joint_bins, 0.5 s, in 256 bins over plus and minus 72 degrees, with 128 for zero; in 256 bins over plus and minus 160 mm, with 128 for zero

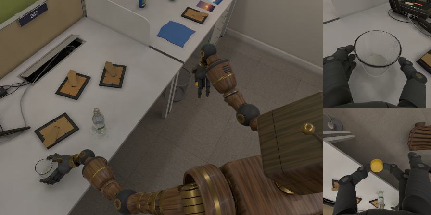R joints 64 -18 44 -8 -109 -168, 714 -42 1035, 0 0 -100, -100 -3 0, 24, tips 0 -22 144, 23 78 146, 0 19 146, -23 78 146. L joints 18 34 47 146 54 3, 499 789 795, 11 88 -47, 99 -13 -1, 105, tips 0 62 145, 23 -61 147, 0 -60 147, -23 -60 147. Torso joints 798. Camera -78 470 2086, 53 -22 -82, -25 -96 9

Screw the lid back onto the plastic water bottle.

128 128 127 128 128 128 18 128 128 128 128 128 128 128 128 128 128 128 128 126 128 132 130 130 127 215 128 128 128 128 128 128 128 128 128 128 128 128 128
